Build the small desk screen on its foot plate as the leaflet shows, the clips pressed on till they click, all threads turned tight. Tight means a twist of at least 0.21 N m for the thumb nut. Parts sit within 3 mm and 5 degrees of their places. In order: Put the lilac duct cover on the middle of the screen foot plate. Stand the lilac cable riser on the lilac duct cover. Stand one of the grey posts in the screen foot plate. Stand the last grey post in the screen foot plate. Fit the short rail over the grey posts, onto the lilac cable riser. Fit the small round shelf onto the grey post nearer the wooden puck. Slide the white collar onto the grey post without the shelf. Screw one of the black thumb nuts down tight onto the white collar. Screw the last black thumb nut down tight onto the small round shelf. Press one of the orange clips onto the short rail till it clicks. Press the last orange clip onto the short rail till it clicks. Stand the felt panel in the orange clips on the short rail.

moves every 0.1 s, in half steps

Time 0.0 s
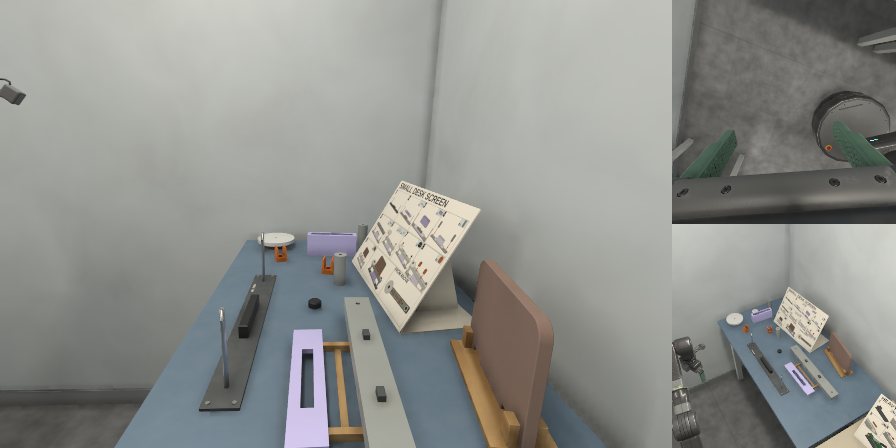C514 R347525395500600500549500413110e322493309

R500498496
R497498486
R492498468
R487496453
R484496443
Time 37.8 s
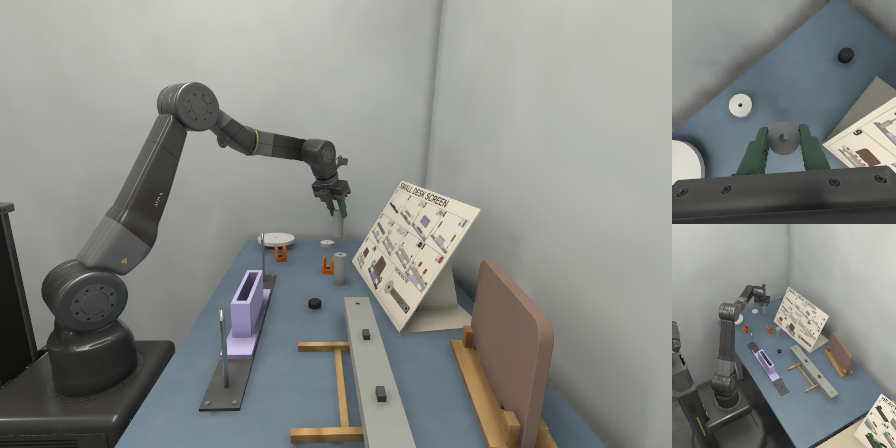C514 R503563528527588540583500445033e418485449

R433464422
R433462422500496500500
R431464423500494500500
R433464422
R433464422498496501500
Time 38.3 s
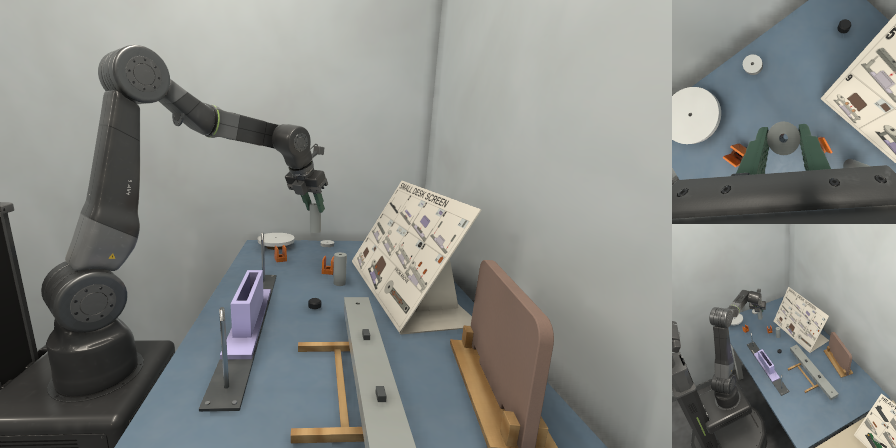C514 R485554507525587541586500448033e401474429

R433464422498496501500
R433464422500494500500
R433464422
R433464422499496503500
R434464424499496503500
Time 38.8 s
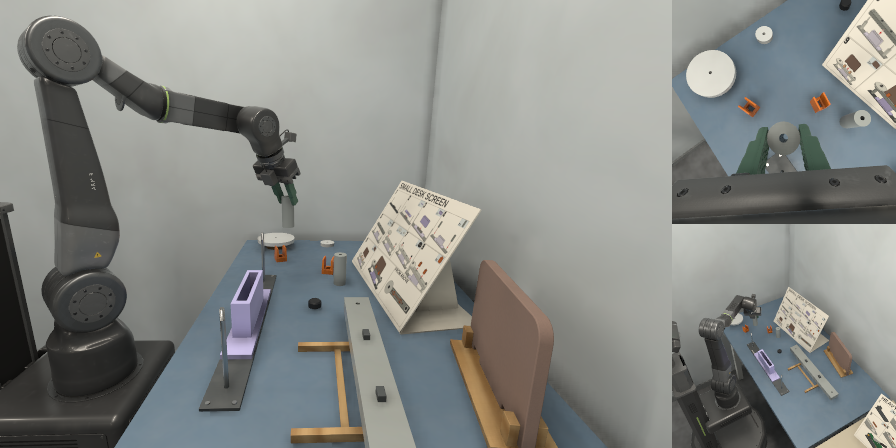C514 R467545486523588542588500452033e382469408

R436464425500496500500
R439470430500496500500
R457492452498496501500
R478514480
R494518497
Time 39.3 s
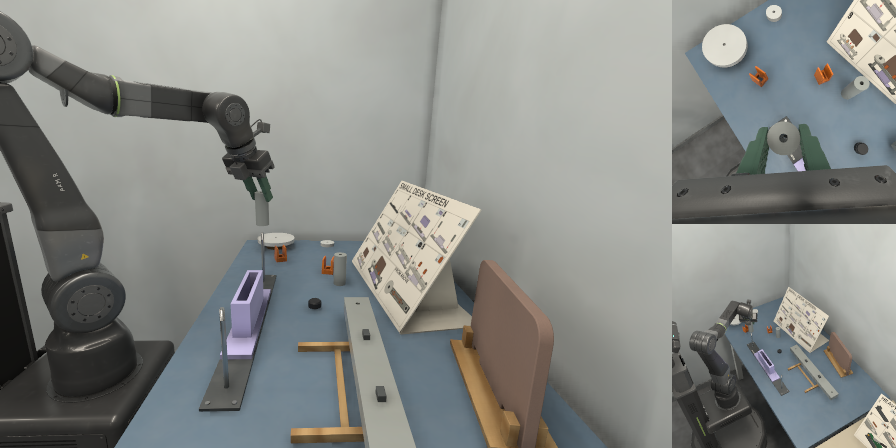C514 R455541472522588543589500455033e368470394

R498506501
hold
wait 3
R502500499
R503502501
hold
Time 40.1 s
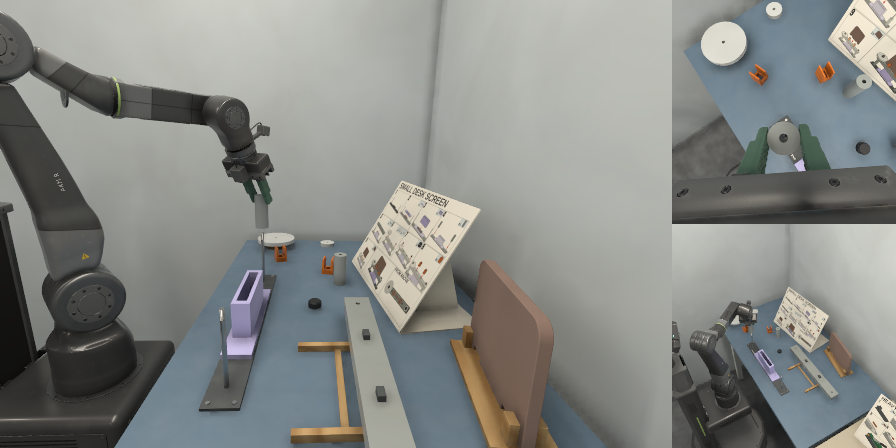C514 R454543472522588542589500455033e369470394

hold
hold
R499508498
R497520499
R498522501
R500520500
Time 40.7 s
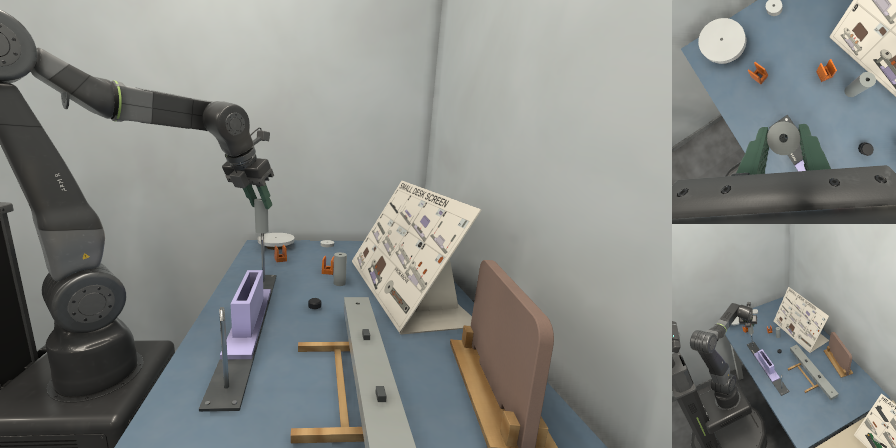C514 R454546472522588542589500455033e369470394

R500520500
R502520499
R502518499
R499518498
hold
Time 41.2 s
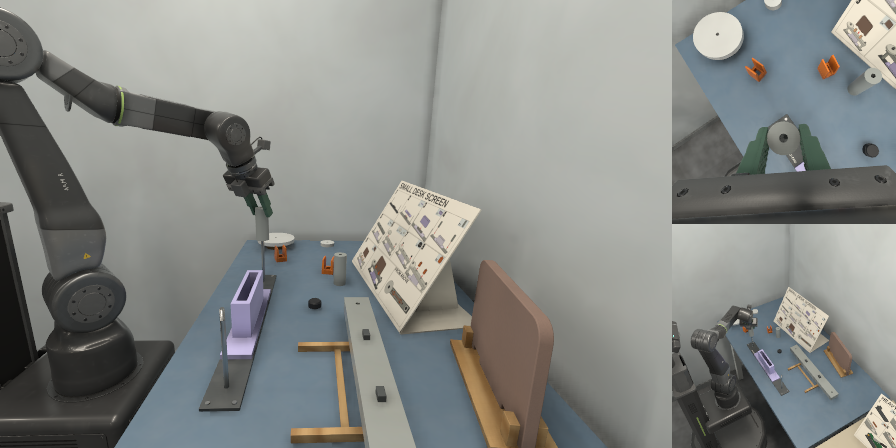C514 R454551472522588542589500455033e370470396

hold
hold
R500522500
R500546500
R502560499
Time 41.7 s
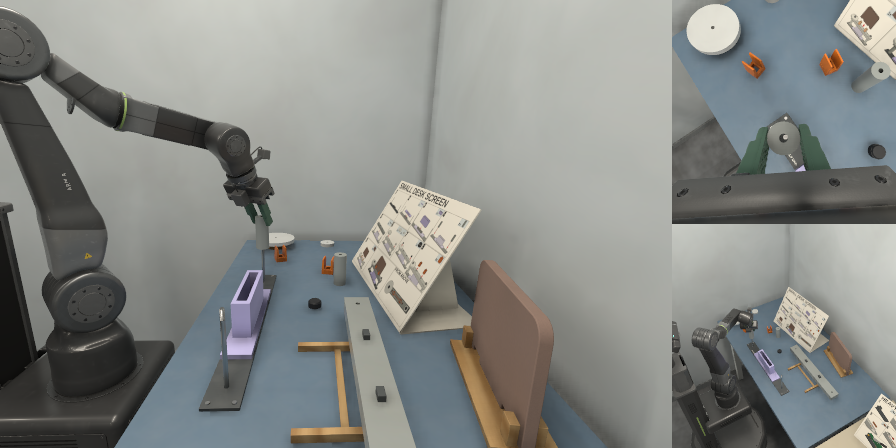C514 R454558472522588542589500455033e372470397

R499564498
R499566498
R499566498
R499564498
R500556500
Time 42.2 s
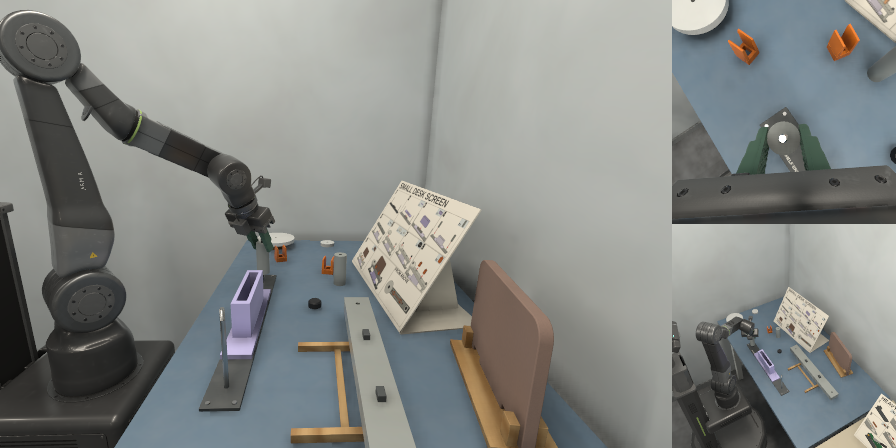C514 R454576472522588542589500455033e379469405

R500542500
R499528498
R499512498
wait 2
R499502498500500500515
hold
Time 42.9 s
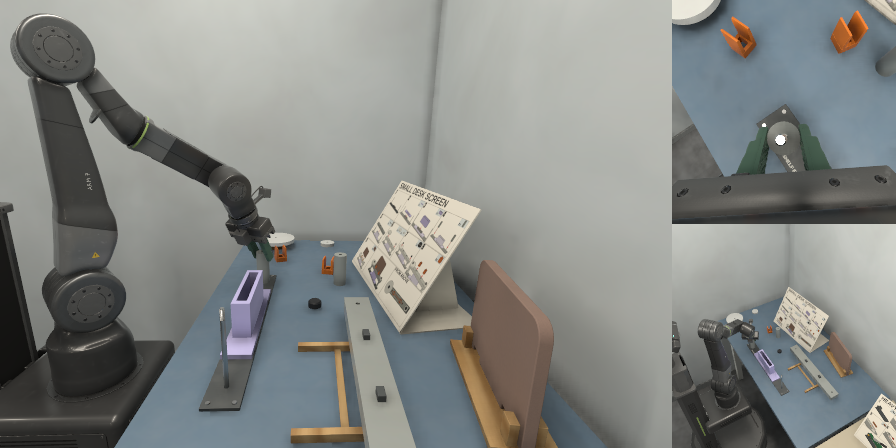C514 R454581472522588543589500455033e382469408

hold
hold
hold
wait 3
R500472500
R500442500
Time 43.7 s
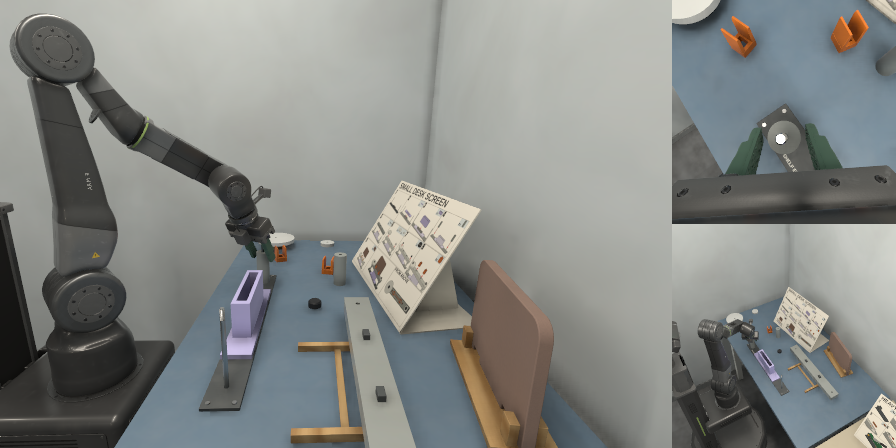C514 R454581472521588542589500455048e381469407

R500424500
R499418498
R496414493
R499418485
R531448486495502503500
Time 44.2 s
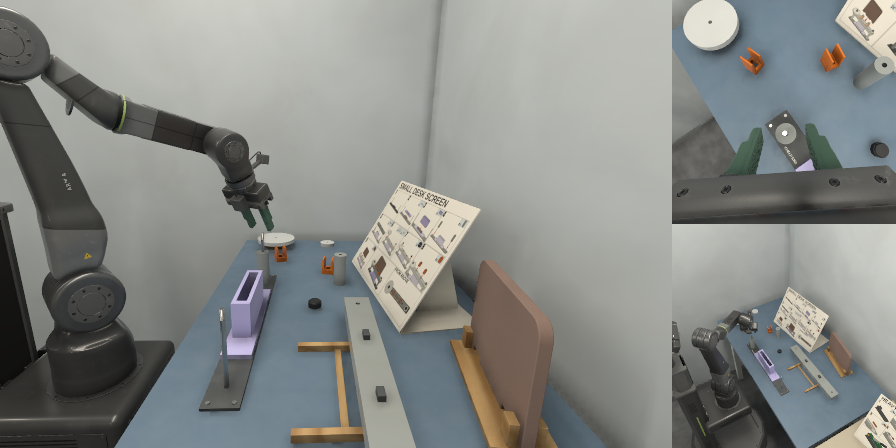C514 R454558470522588542589500455048e371470397

R571484493489504505503
R594512503486506507500
R598522506486506507500
R598524506486504507500
R598524506486506507500
